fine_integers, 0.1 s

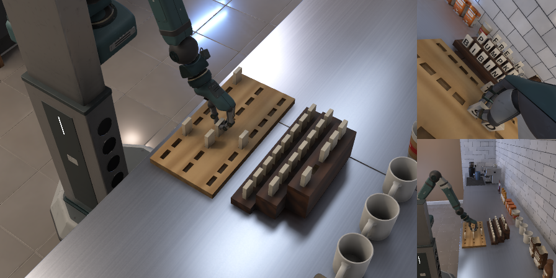R 24 -479 923, -7 0 -100, -1 -100 0, 7, tips 15 35 124, 23 57 125, 6 57 125. Base. Camera -839 -1092 2099, 52 39 -76, 58 -81 -2
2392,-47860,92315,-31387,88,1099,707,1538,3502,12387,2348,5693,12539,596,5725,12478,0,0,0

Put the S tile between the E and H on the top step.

2392,-47868,92655,-31391,74,1083,0,1720,5082,11858,2222,4812,12249,580,5069,12186,17,0,-1
